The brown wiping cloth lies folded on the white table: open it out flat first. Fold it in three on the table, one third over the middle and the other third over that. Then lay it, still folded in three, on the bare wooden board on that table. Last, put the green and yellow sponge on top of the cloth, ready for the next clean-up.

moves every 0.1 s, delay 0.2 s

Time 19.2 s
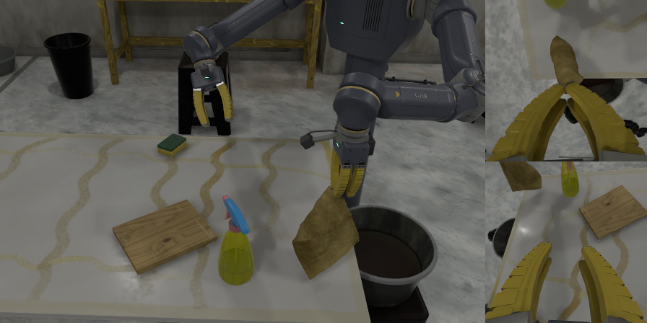C535 R481667541523575439403525494051e466654657 L556660454499600500492500600000e633619491

R514495501487490498500 L494462530502486502500
R514495501487490499500 L494462530502487502500
R514495501486490499500 L495462530502487502500
R514495502486490498500 L494462531502486501500
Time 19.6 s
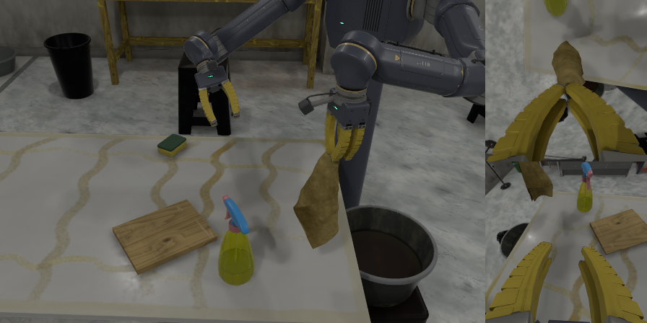C535 R487665541534562429406523475051e471662663 L554644466497600501473498596000e636606489

R514495502486490498500 L494462531502486501500
R513495502486491499500 L494462530502487502500
R514495502486491499500e517519501 L494462530502487502500
R514495502487490499500e517518498 L494462530502486501500
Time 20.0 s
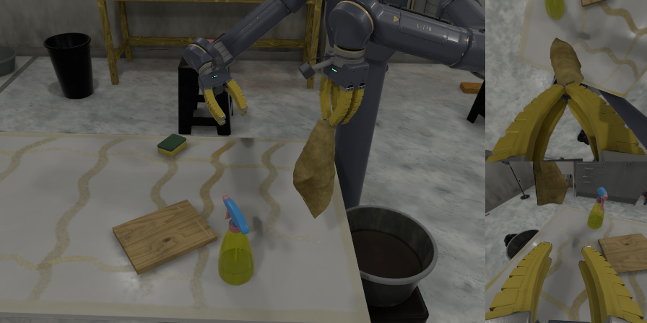C535 R493662542546546424411518457051e476669666 L552628479495600501455496589000e637592489

R514495502487490499500 L494462531502486501500
R514495502487490499500 L494461530502487502500e497468506
R514496502487490498500 L495463529502487502500e497470507
R510496501489492499500 L495471523502490501500
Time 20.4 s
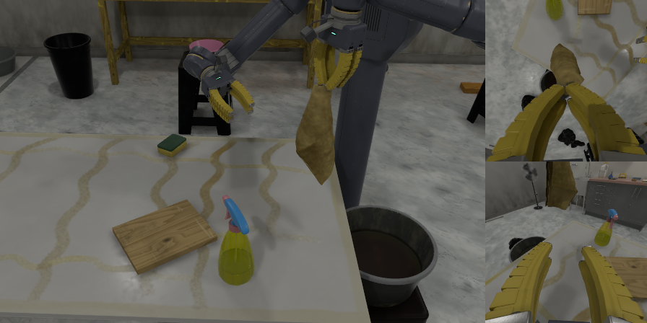C535 R499660543557531424419509443051e483676665 L550612492492600502438494579000e637577490

R507497501493495499500 L497479517501493501500
L499489508
R502500500499499500500
hold
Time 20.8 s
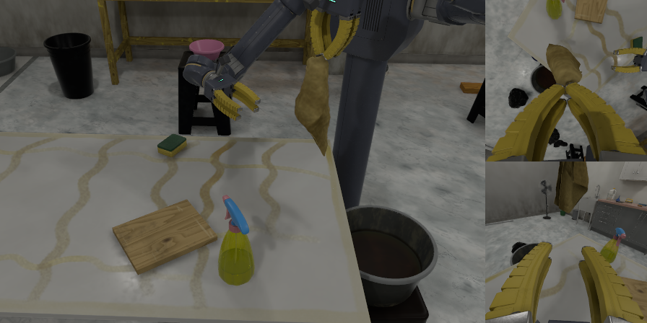C535 R503659543566518427426500433051e487680663 L548599502490599502427491568000e636566493

R500500500 L500500500
hold
L500500500500499500500
hold
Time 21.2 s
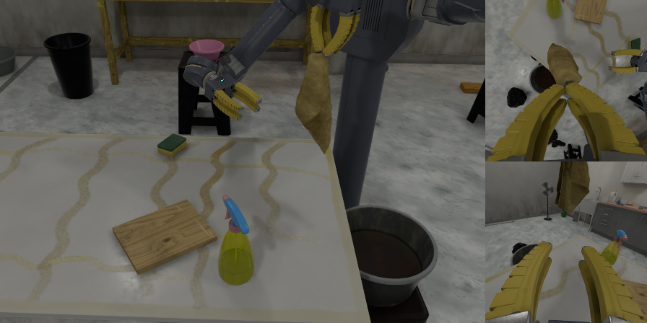C535 R504659543567517427426500432051e488680663 L548598503489599502427491568000e636565493

hold
hold
hold
hold
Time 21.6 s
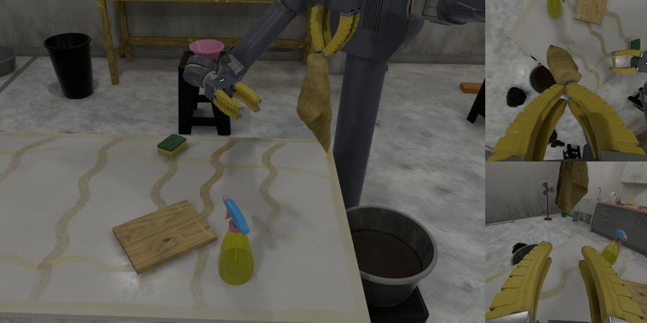C535 R504659543567517427426500432051e488680663 L548598503489599502427491567000e636565493

hold
hold
hold
hold
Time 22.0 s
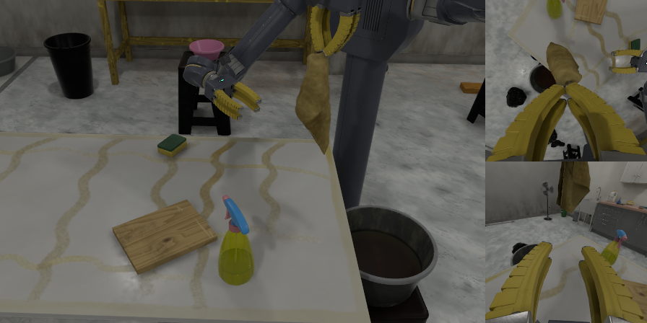C535 R504659543567517427426500432051e488680663 L548598503489599502427491567000e636565493

hold
hold
hold
hold
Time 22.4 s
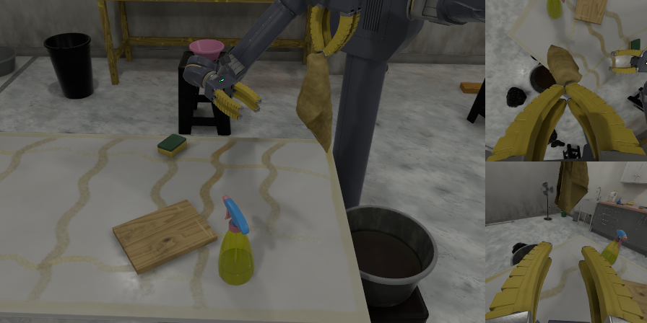C535 R504659543567517427426500432051e488680663 L548598503489599502427491567000e636565493

hold
hold
hold
hold
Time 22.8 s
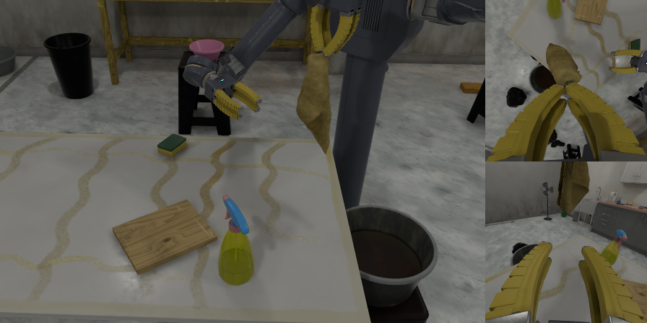C535 R504659543567517427426500432051e488680663 L548598503489599502427491567000e636565493

hold
hold
hold
hold
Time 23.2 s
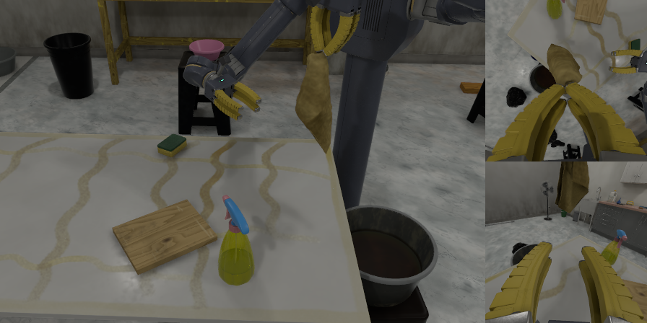C535 R504659543567517427426500432051e488680663 L548598503489599502427491567000e636565493

hold
hold
hold
hold
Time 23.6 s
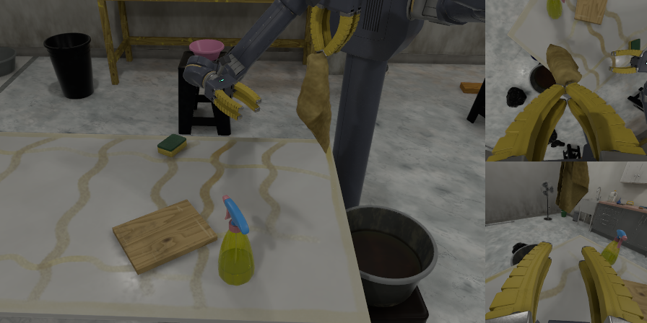C535 R504659543567517427426500432051e488680663 L548598503489599502427491567000e636565493

hold
hold
hold
hold
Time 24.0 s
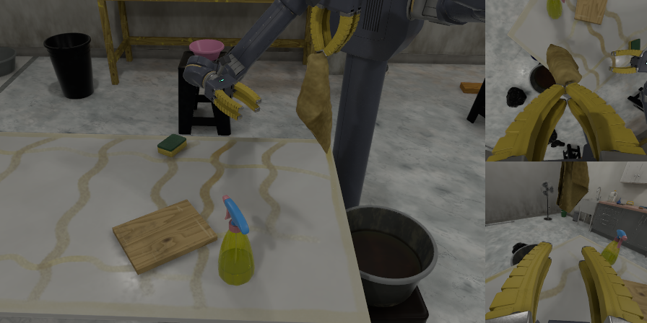C535 R504659543567517427426500432051e488680663 L548598503489599502427491567000e636565493

hold
hold
hold
hold
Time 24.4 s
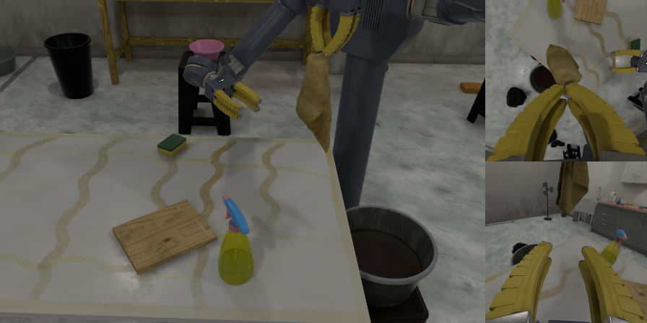C535 R504659543567517427426500432051e488680663 L548598503489599502427491567000e636565493

hold
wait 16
R507498492500497500500
R514496483500494500500
R520494474500492500500
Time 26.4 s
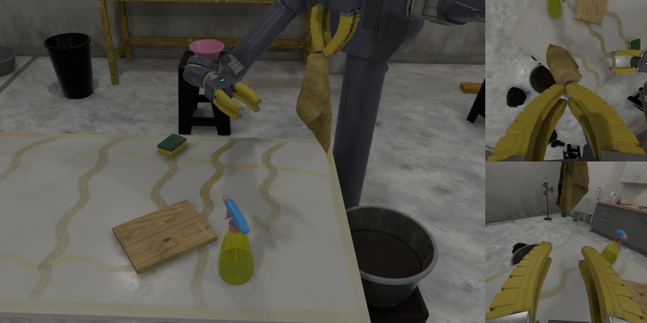C535 R504659543567517427426500432051e488680663 L548598503489599502427491567000e636565493

R523493471500491500500
R524492470500490500500
R524492470500490500500
R523492470500490500500
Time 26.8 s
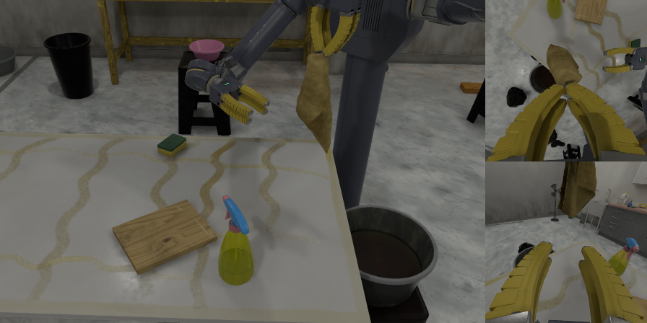C535 R511656534574517435434500425051e487678650 L548598503489599502427491567000e636565493

R523492471500491500500
R520493475500492500500
R515495481500494501500
R507497490500497501500
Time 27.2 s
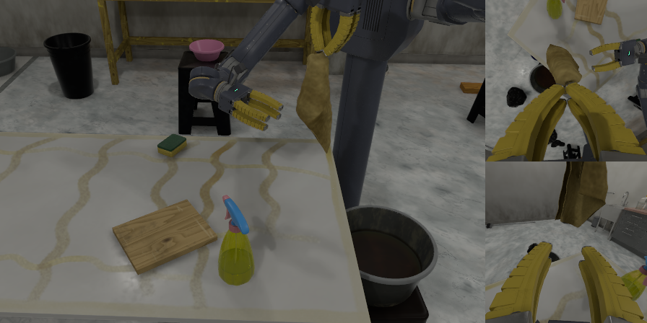C535 R521653521583517447446500416051e489671632 L548598503489599502427491567000e636565493

R502499497
hold
hold
hold
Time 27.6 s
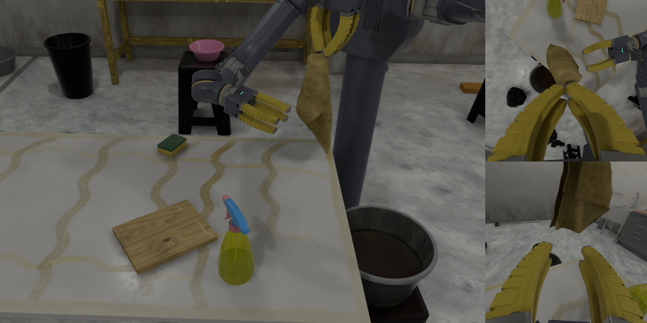C535 R525652516586518452451500413051e490668625 L548598503489599502427491567000e636565493

R500500500
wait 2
R503493499
R507484498
R511477497
R513473496
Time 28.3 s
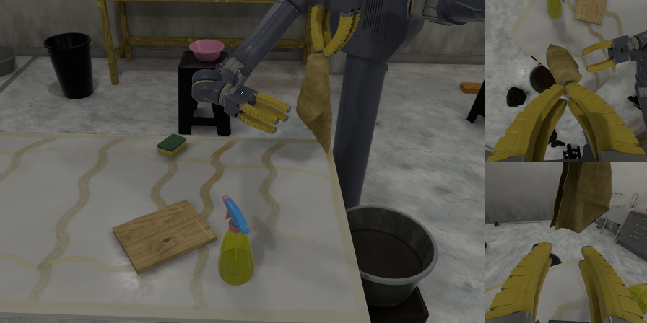C535 R525651516586517452451500413051e490668625 L548598503489599502427491567000e636565493

R513475496
R513481495
R513490494e507499491
R513498493
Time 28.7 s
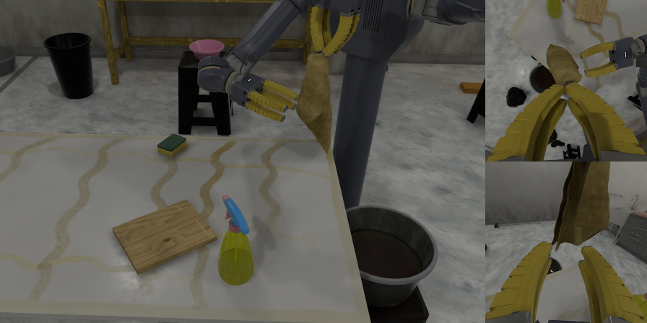C535 R530641514586518452451500413051e489664622 L548598503489599502427491567000e636565493

R513502494
R511502496
R510502497
R510502497
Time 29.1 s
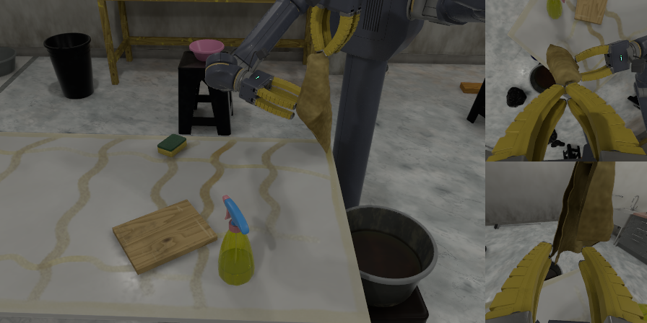C535 R536638512586518452451500413051e492664618 L548598503489599502427491567000e636565493

R507501498
hold
hold
R496500502
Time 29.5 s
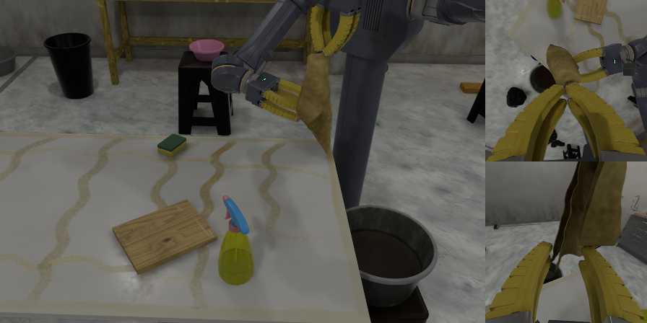C535 R540639510586518452451500413051e494665617 L548598503489599502427491567000e636565493

R492500504
R490500504
R492500502
R494501499
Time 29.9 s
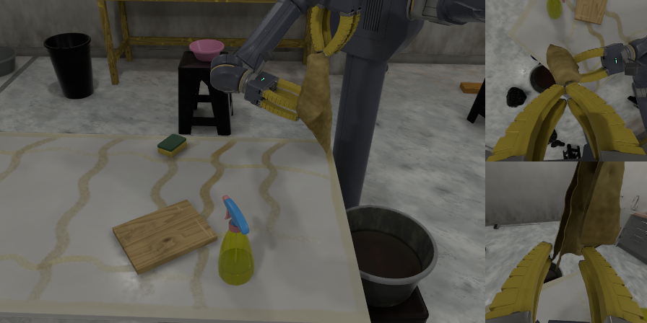C535 R538639511586518452451500413051e493665618 L548598503489599502427491567000e636565493

R496501496
R500501495
R505501496
R507502496
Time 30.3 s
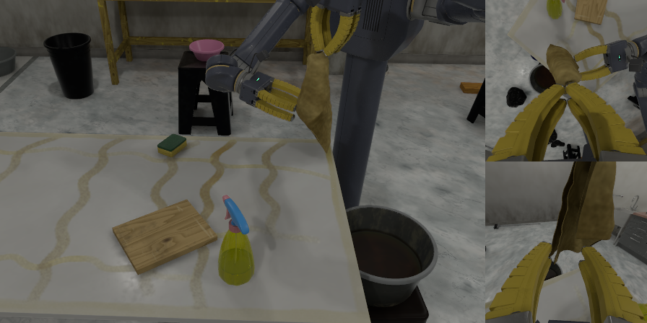C535 R535639511586518452451500413051e492665618 L548598503489599502427491567000e636565493

R507502497
R506501498
R505501499
hold
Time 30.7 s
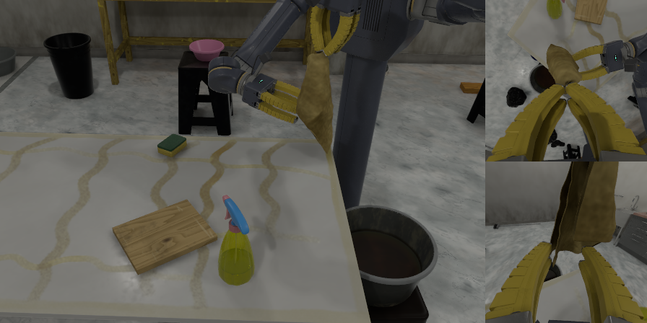C535 R538640509586517452451500413051e494665616 L548598503489599502427491567000e636565493

hold
hold
hold
R500500500500500500460
R500500500500500500460
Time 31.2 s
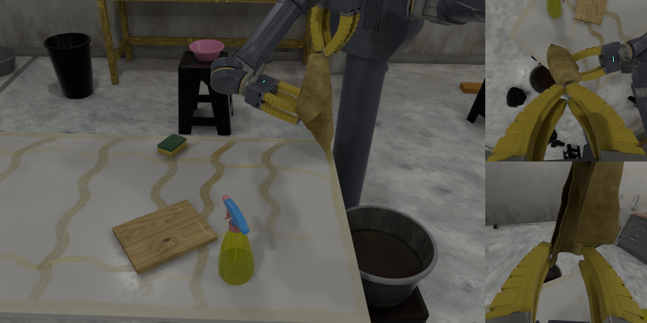C535 R539640509586518452451500413051e494665616 L548598503489599502427491567000e636565493

R500500500500500500460
hold
hold
R500500500500500500460
R500500500500500500463
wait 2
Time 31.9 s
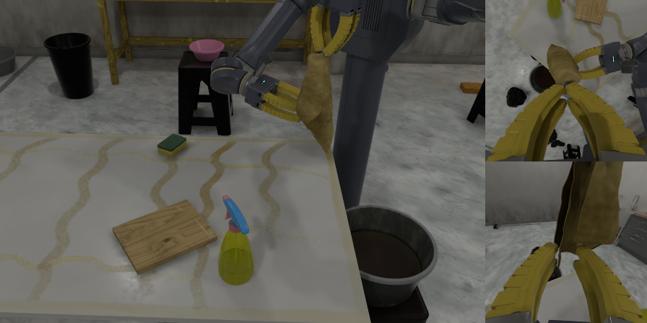C535 R539640509586518452451500413024e494665616 L548598503489599502427491567000e636565493

hold
hold
hold
R501500500
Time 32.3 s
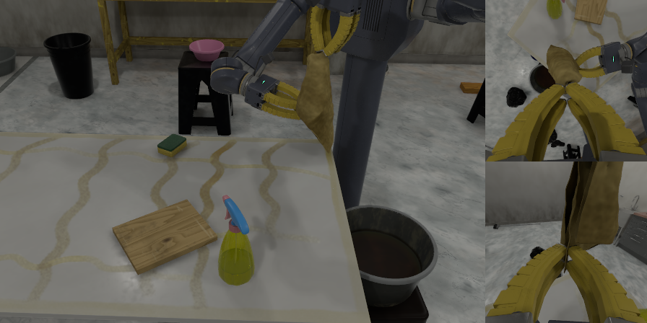C535 R539640509586518452451500413000e494665616 L548598503489599502427491567000e636565493

R502500500
R503500501
R504500502
R504500503
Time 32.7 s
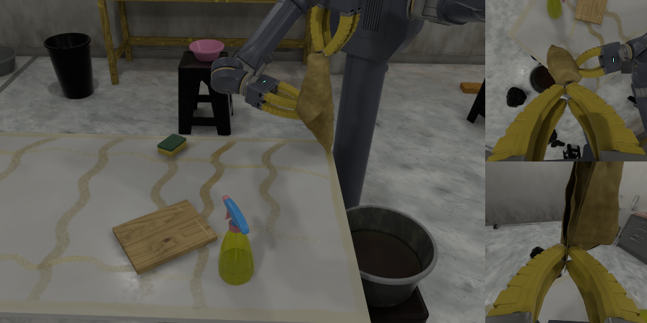C535 R539640509586518452451500413000e494665616 L548598503489599502427491567000e636565493

R503500503
R501500503
hold
hold
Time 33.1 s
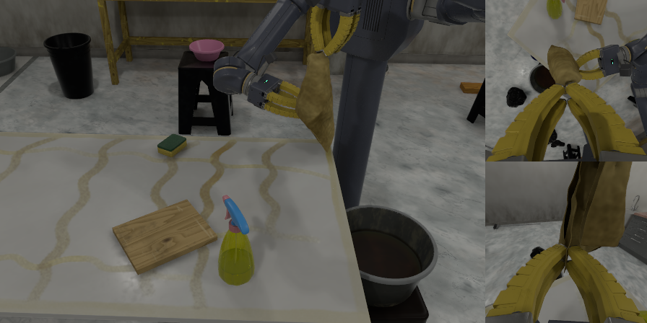C535 R541640510586518452451500413000e495666617 L548598503489599502427491567000e636565493

hold
hold
hold
hold
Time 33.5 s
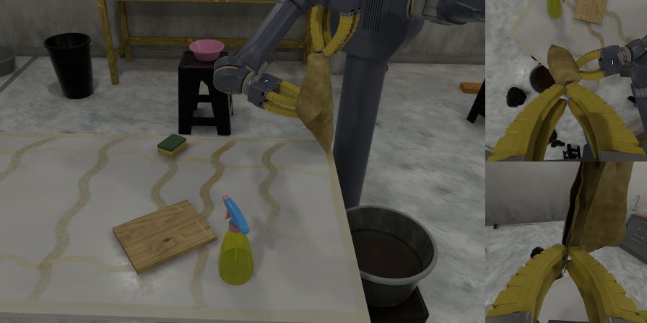C535 R541640511586518452451500413000e494666617 L548598503489599502427491567000e636565493

hold
hold
hold
hold
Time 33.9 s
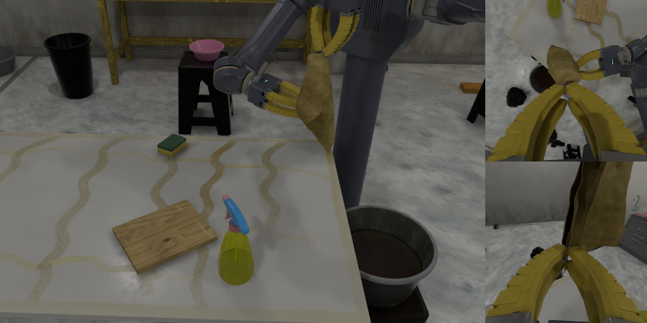C535 R541640511586518452451500413000e494666617 L548598503489599502427491567000e636565493

hold
hold
R500501500
R500503500
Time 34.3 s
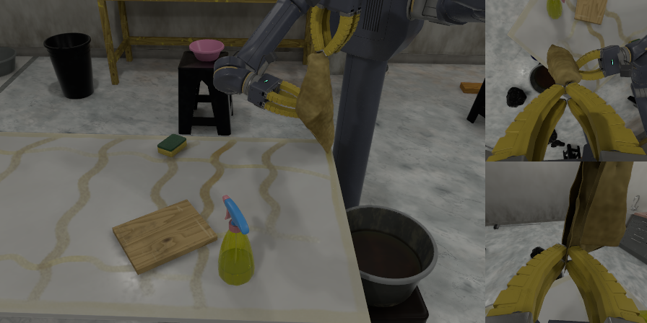C535 R541640511586518452451500413000e494666617 L548598503489599502427491567000e636565493

R499505501
R499506501
R498506501
R499506501
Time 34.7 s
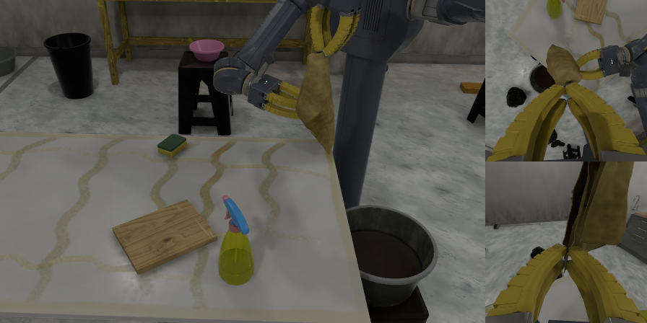C535 R541641511586517452451500413000e495667618 L548598503489599502427491567000e636565493

R498505501
R499505501
R499505501
R499506501
